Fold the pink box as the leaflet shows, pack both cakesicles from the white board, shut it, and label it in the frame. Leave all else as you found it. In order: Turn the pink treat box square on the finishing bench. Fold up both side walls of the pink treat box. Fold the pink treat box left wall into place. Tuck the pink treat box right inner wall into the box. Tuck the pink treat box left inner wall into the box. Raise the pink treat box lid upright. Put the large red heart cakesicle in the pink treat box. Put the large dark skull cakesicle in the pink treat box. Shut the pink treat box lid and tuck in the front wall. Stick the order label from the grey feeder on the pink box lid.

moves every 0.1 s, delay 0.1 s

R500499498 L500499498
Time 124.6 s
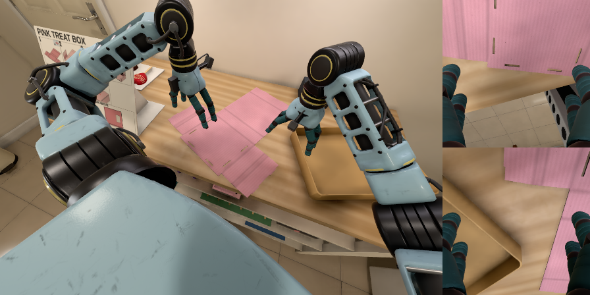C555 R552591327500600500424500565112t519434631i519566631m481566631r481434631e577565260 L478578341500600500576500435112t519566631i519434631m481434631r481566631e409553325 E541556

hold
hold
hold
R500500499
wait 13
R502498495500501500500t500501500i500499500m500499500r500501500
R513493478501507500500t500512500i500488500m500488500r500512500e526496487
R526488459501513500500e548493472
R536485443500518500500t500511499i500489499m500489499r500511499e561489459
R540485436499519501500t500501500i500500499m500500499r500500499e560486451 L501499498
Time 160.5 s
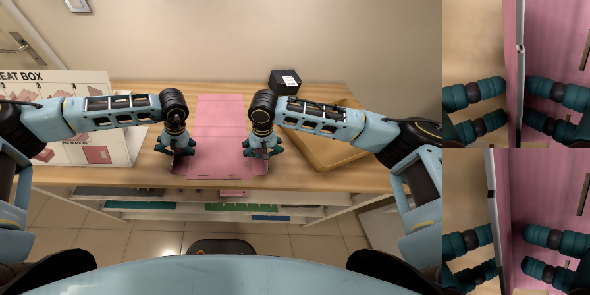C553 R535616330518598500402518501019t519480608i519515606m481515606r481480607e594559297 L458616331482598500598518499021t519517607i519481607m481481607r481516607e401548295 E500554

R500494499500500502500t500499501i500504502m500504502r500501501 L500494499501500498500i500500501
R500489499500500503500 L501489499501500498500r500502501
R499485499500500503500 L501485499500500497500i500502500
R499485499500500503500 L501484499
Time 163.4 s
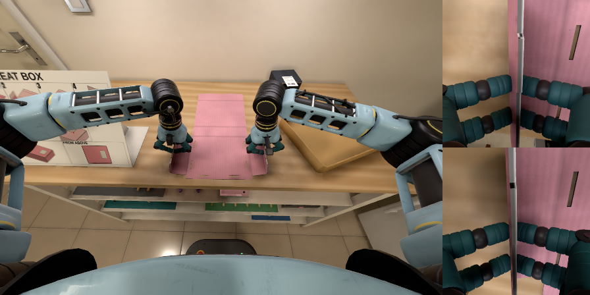C553 R535610330514599500401514501000t519489607i519502607m481502607r481489608e596557296 L459610331486599500599514499000t519504607i519491607m481491607r481504607e400546294 E500554

hold
hold
L500500499
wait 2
L500500500
R499500499
hold
R502504499 L497504499
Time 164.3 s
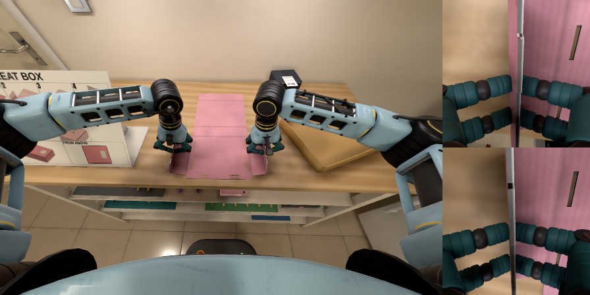C553 R535610330514599500401514501000t519489607i519502607m481502607r481489608e596557297 L458610331486599500599514499000t519504607i519491607m481491607r481504607e400546294 E500554

R508510499 L492510499
R512515499500500498500 L488515499500500502500
R515516499500500494500 L486516499500500506500
R513514499500500490500m500487489 L488514499500500510500
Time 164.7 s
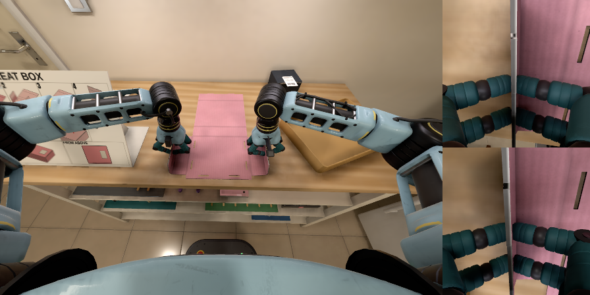C553 R537614330515599500401515501000t519489607i519502607m481502607r481489608e597558295 L456614331485599500599515499000t519503606i519491607m481491607r481503606e398548293 E500554

R509510499500500488500 L492511499500500512500
R506508499499500486500 L495509499500500513500
R504508499499500486500e482495512 L497508499500500514500t500492494r500487489
R503507499500500488500e485494510 L497507500500500512500
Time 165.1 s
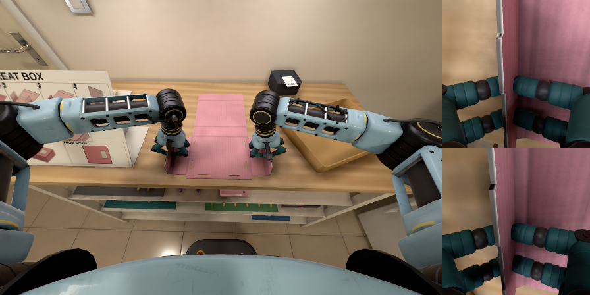C553 R540616331528596500404528501000t519489607i519502607m481502606r481489608e593558299 L454616331473596500596527499000t519503606i519490608m481490608r481504606e403548297 E500554

Re491495506
R503504499500500496500
Lt500492495i500516486m500515487r500487491
hold
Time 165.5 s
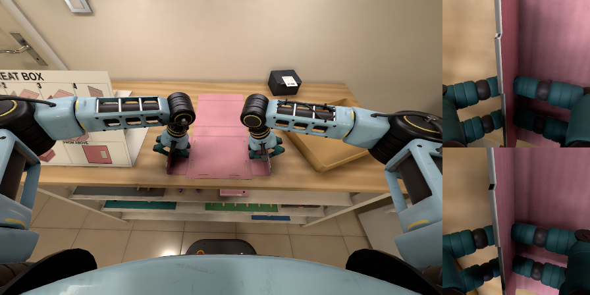C553 R540617331535594500406535501000t519489607i519502606m481502606r481489608e590557301 L453617331465594500594535499000t519504606i519490608m481490608r481504606e406548299 E500554

Rt500510492i500486488m500487491r500517486
Rt500509493i500488490m500489492r500515488 Lt500493496i500514488m500513489r500489492
Rt500504497i500495496m500495497r500507495 L497504500t500497499i500506496m500506496r500495497
R502504499499500500500t500499500i500501500m500501500r500499500 L498504500t500501500i500499500m500499500r500501500
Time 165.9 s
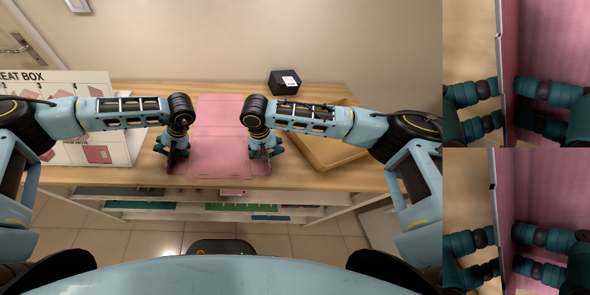C553 R540617331536593500407536501000t519489607i519502606m481502606r481489608e590557301 L453617332465594500594535499000t519504606i519490608m481490608r481504606e406548299 E500554

R500504499t500497500i500503500m500503500r500497500 L499505500500500500500t500503500i500497500m500497500r500503500
R499504499500501501500t500496500i500505501m500505501r500496500 L501504500t500505500i500496499m500496499r500505500
R498502499t500491501i500517502m500517502r500491500 L503502500t500512502i500489500m500489500r500515503
R498499498t500494501i500513502m500513502r500494500 L503499500500501499500t500508502i500495500m500495500r500508502
